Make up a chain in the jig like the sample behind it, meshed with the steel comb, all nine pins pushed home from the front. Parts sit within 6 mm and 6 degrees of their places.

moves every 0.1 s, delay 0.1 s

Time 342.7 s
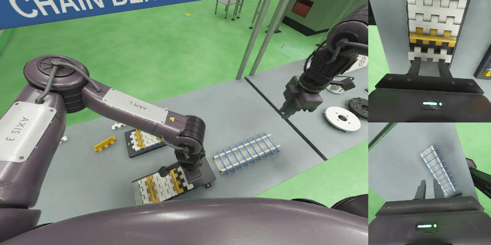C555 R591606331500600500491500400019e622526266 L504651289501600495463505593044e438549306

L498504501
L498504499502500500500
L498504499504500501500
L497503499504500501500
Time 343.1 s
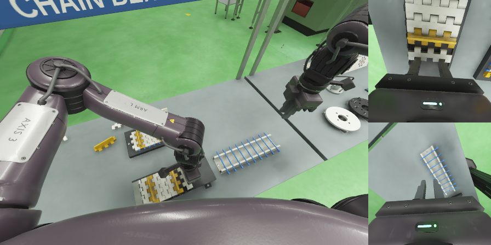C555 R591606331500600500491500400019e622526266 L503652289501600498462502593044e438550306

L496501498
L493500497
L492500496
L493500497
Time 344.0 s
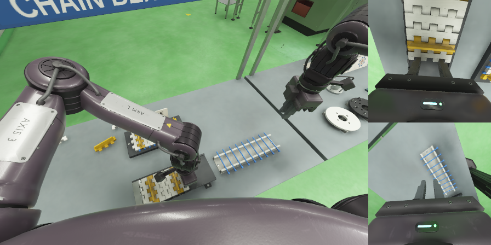C555 R591606331500600500491500400019e622526266 L500653288500600501462500593044e437550305

L499500499500500500510
L499500499500500500506
hold
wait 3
L499498499
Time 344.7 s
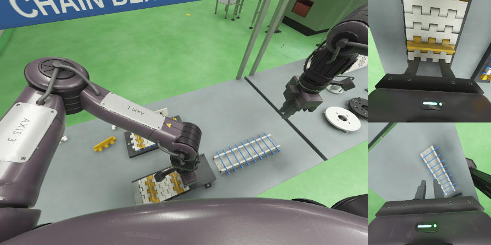C555 R591606331500600500491500400019e622526266 L500653288500600500462500593050e437550305

L499495499
L498490499
L492479501500497500500
L483469504500493500500
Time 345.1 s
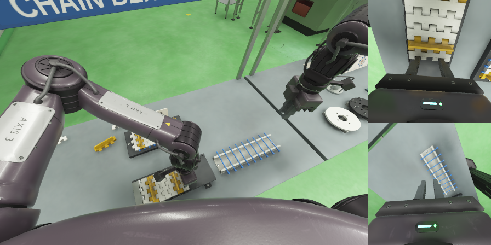C555 R591606331500600500491500400019e622526266 L500651288500600500462500593050e436548305

L469466508500489500500e464475492
L457469510500486500500
L449479511500483500500
L446490512500482500500
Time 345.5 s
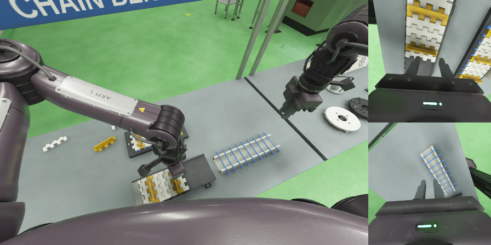C555 R591606331500600500491500400019e621526266 L487638292500600501448500585050e420539302

L446496513500482501500
L446499513500482501500
L446500512500482500500
L445500512500481500500e460500461
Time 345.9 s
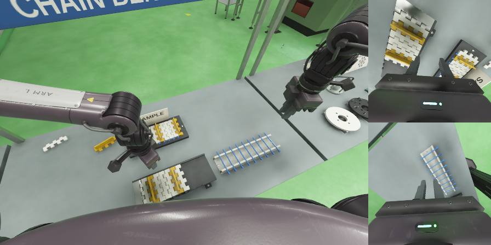C555 R591606331500600500491500400019e622527266 L464635298500600501426500568050e397537289

L445500512500482500500
L445500513500482501500
L445501513500482501500
L446503513500482500500
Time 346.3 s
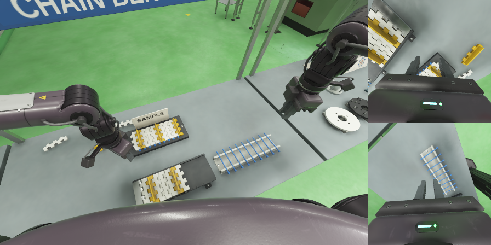C555 R591606331500600500491500400019e622527266 L440635304500600500410500544050e380539270

L446506512500481500500
L446509512501481501500e491505478
L446511513501482501500
L446511513500482500500
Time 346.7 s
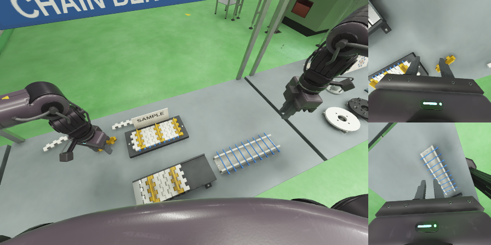C555 R591606331500600500491500400019e623527266 L416638310500600500401500516050e373542256

L446511512500482500500
L447511513500482501500
L447510513500482501500
L447510513501482501500
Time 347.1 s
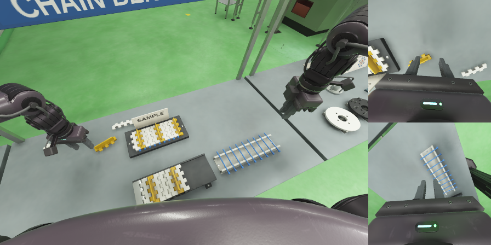C555 R591606332500600500491500400019e623527266 L391643316500600499401500488050e371545251

L447511513501482500500e503500511
L447511512500482500500
L446510513500482501500
L448510512501482501500
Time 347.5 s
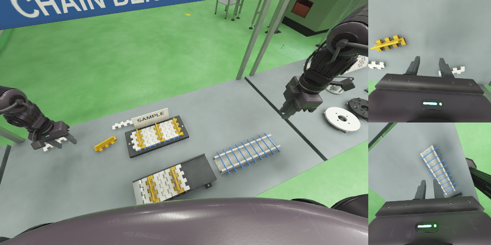C555 R591606331500600500491500400019e623527266 L367648322500600500408500461050e373546256

L454510511501484501500
L462509508500487501500
L476505506500492501500
L489502502501496501500
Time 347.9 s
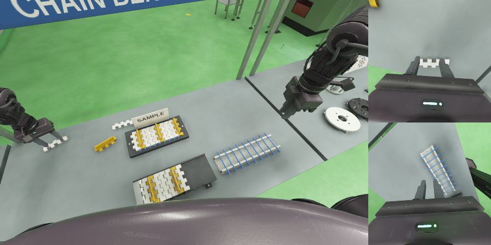C555 R592606331501600500491500400019e623527266 L347653327500600500420500440050e378551267

L497500500
L500498498500499500500
hold
hold
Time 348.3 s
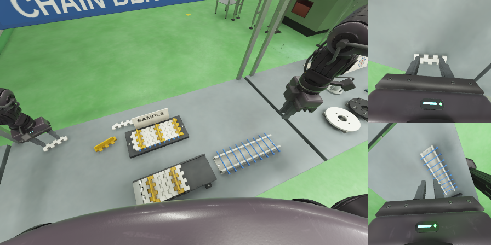C555 R591606331500600500491500400019e623527266 L344654328500600500423500437050e379552269

hold
hold
hold
L502499498
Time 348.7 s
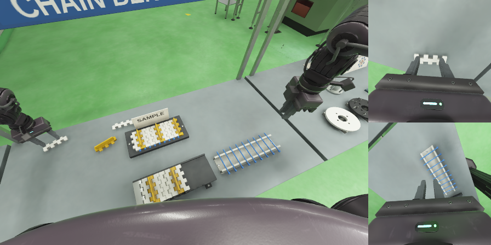C555 R591606331500600500491500400019e623527266 L344654328500600500423500437050e379552269

hold
hold
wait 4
L500501498
L498505497
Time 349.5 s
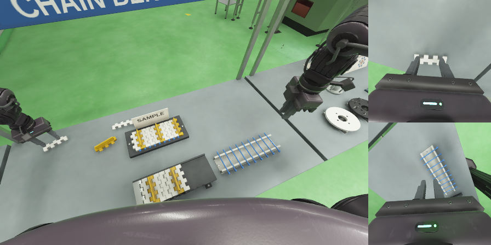C555 R591606331500600500491500400019e623527266 L344654328500600500423500437050e379552269

L498510497501499500500
L499515498
L500517499500500500500
L501516499
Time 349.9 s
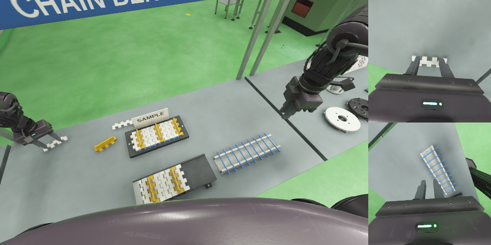C555 R591606331500600500491500400019e623527266 L343659327500600500423500436050e380555270

L502511499
L501506499
hold
L501500498
